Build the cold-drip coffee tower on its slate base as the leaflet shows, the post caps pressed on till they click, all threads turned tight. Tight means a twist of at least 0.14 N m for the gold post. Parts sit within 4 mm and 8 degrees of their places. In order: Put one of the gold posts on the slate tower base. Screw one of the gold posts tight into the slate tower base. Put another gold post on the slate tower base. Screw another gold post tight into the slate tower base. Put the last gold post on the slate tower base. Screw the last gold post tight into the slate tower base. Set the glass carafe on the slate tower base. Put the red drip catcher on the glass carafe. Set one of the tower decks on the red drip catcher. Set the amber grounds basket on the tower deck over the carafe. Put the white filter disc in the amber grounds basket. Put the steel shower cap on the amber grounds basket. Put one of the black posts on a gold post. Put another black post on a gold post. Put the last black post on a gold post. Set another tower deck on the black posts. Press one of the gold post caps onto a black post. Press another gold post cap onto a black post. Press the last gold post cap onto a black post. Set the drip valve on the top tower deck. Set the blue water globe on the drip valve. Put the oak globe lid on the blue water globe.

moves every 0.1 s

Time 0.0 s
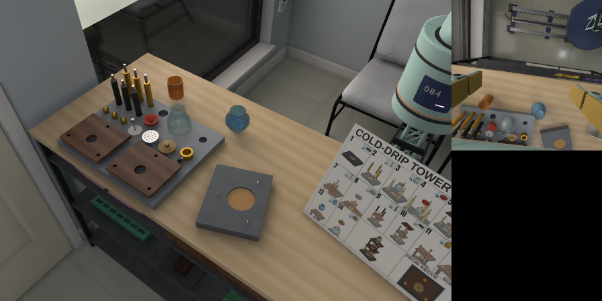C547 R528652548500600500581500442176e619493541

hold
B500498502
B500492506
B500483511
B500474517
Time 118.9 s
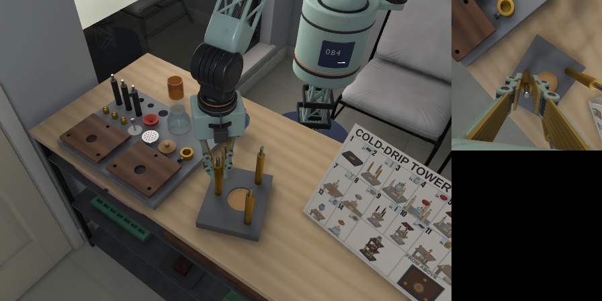C547 R498704413500600500600500509021e544540486

R500500500500543500500
R500500500500543500500
R500500500500542500500
R500500500500542500500
R500500500500542500500
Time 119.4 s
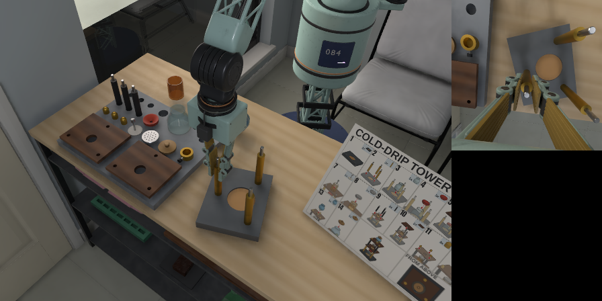C547 R498704413500600500577500437021e544540486

R500500500500542501500
R500500500500543501500
R500500500500543500500
R500500500500542500500
R500500500500542500500
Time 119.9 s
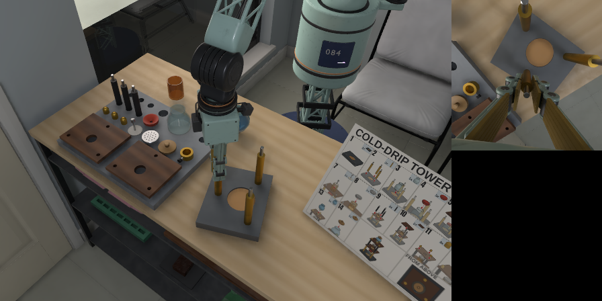C547 R498704413500600500511500401021e544539486

R500500500500542500500
R500500500500543500500
R500500500500543500500
R500500500500542500500
R500500500499542500500
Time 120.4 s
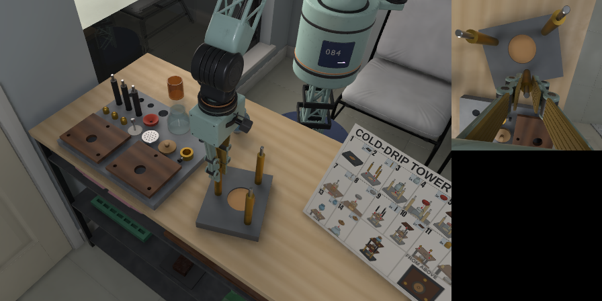C547 R498704413500600500438500421021e544540486

R500500500500542500500
R500500500500543500500
R500500500500543500500
R500500500500542500500
R500500500500534500510
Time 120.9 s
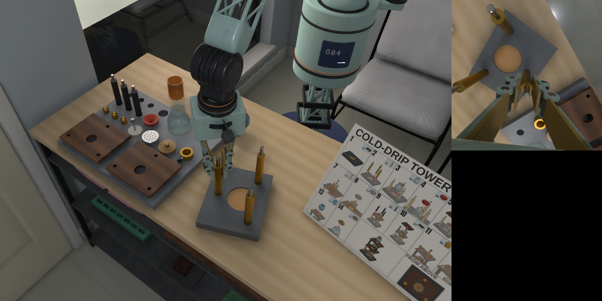C547 R498704413500600500401500487021e544540486

R500500500500518500508
R500500500500505500500
hold
R500500500
hold
hold
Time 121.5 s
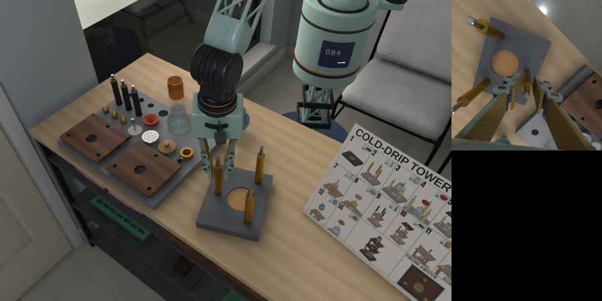C547 R498704413500600500400500503029e544540486

hold
R500500500500483500500
R500500500500466500500
R500500500500458500500
R500500500500457500500
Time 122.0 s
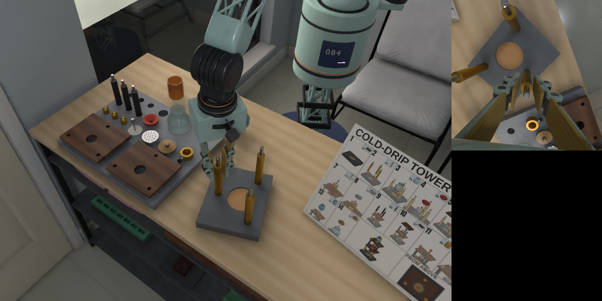C547 R498704413500600500409500458029e544540486

R500500500500457500500
R500500500500457500500
R500500500500458500500
R500500500500458500500
R500500500500458500500
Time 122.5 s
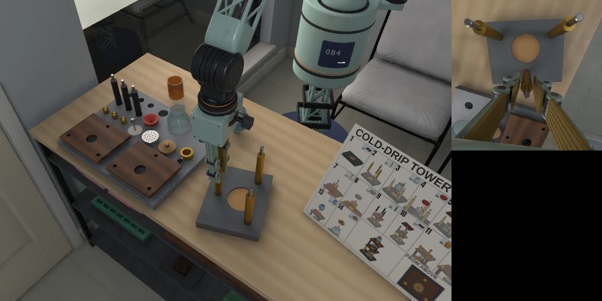C547 R498704413500600500465500406029e544540486

R500500500500457500500
R500500500500458500500
R500500500500458500500
R500500500500458500500
R500500500500457500500
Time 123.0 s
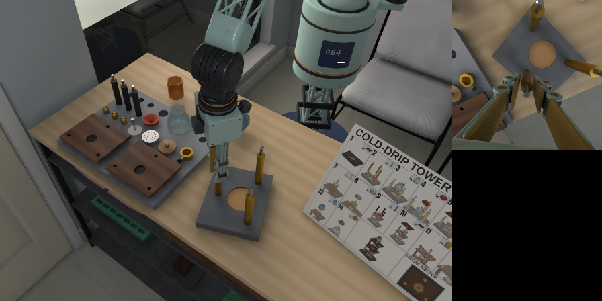C547 R498704413500600500540500409029e544539486

R500500500500458500500
R500500500500458500500
R500500500501458500500
R500500500501457500500
R500500500500457500500
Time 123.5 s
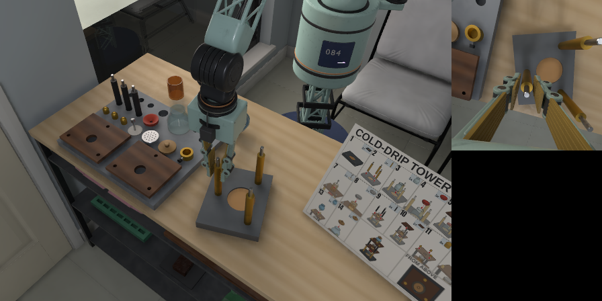C547 R498704413500600500593500463029e544540486

R500500500500458500500
R500500500500458500500
R500501500500458500500
R500500500500458500500
R500499500500458500500
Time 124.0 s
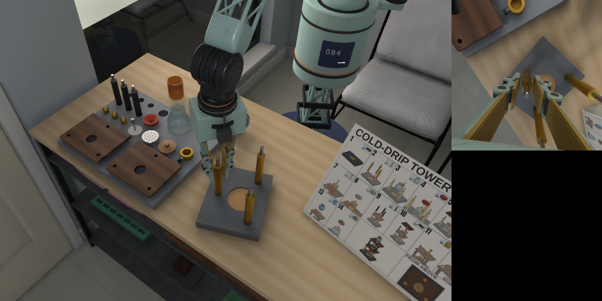C547 R498704413500600500592500538029e544540486

R500500500500457500500
R500500500500457500500
R500500500500458500500
R500500500500458500500
R500500500500458500500
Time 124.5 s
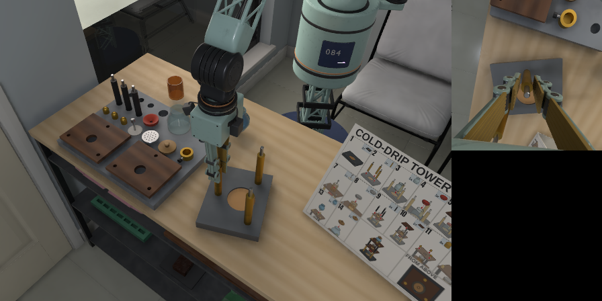C547 R498704413500600500539500592029e544540486

R500500500500458500500
R500500500500458500500
R500500500500458500500
R500500500500458500500
R500500500500463500500
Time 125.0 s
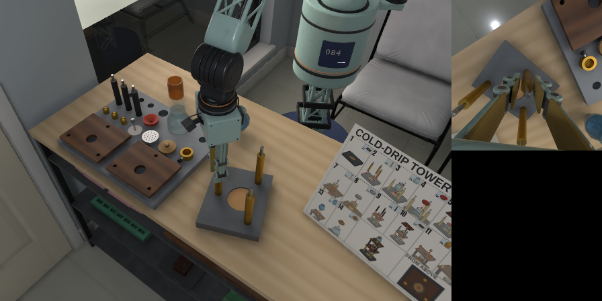C547 R498704413500600500464500593029e544540486

R500500500500478500500
hold
hold
R500500500500501500471
R500500500500500500500
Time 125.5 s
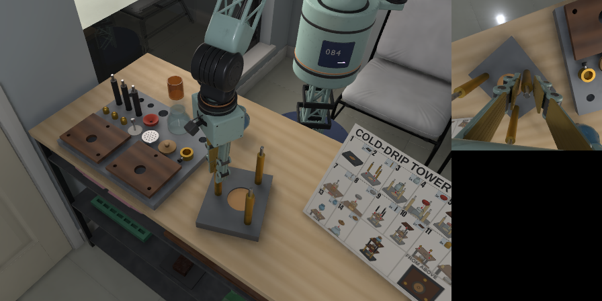C547 R498704413500600500453500588029e544540486

hold
hold
hold
hold
R500500500500505500500
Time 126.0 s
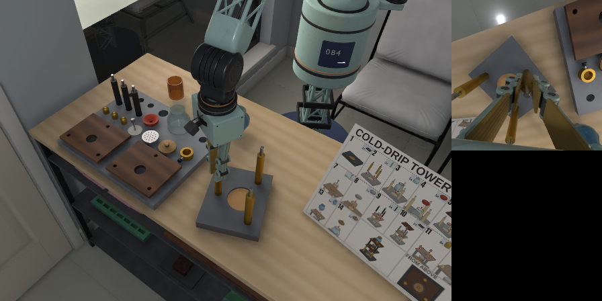C547 R498704413500600500453500588021e544539486

R500500500500521500500
R500500500500535500500
R500500500500542500500
R500500500500542500500
R500500500500542500500
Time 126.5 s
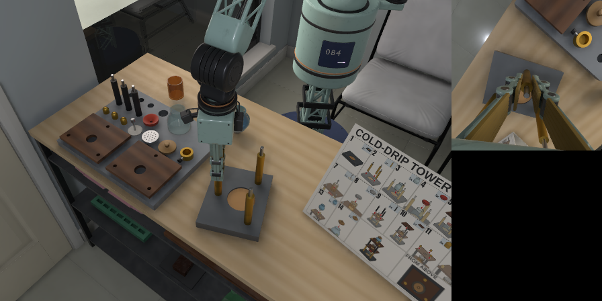C547 R498704413500600500516500599021e544540486

R500500500500542500500
R500500500500543500500
R500500500500543500500
R500500500500542500500
R500500500500542500500
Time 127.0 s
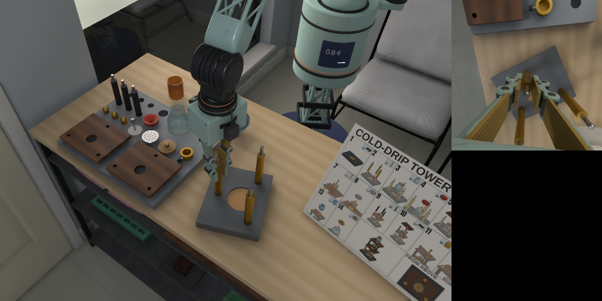C547 R498704413500600500581500559021e544540486

R500500500500542500500
R500500500500543500500
R500500500500542500500
R500500500500542500500
R500500500500542500500
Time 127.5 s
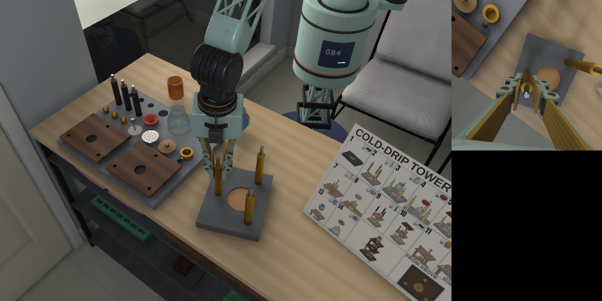C547 R498704413500600500599500486021e544540486

R500500500500543500500
R500500500500543500500
R500500500500543500500
R500500500500542500500
R500500500500542500500
